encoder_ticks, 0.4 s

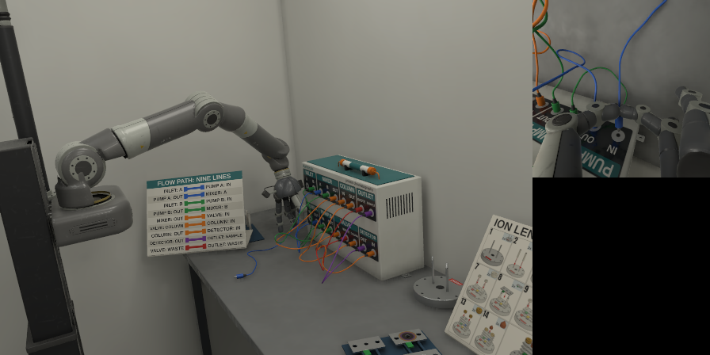R joints -4 72 27 61 -74 75 -71, 751 119 75, 7 -34 -94, -5 94 -34, 0, tips 0 -14 158, 30 97 175, 0 6 161, -30 96 175. Torso joints 961. Base. Camera 29 -1414 689, 36 90 -25, 91 -40 -11
2003,2863,2356,2736,1207,2902,1244,0,0,-14,158,30,97,175,0,6,161,-30,96,175,961,0,0,2048

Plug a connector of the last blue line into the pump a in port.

1995,2883,2351,2691,1210,2918,1217,0,0,-10,156,30,97,175,0,-1,157,-30,97,175,961,0,0,2048
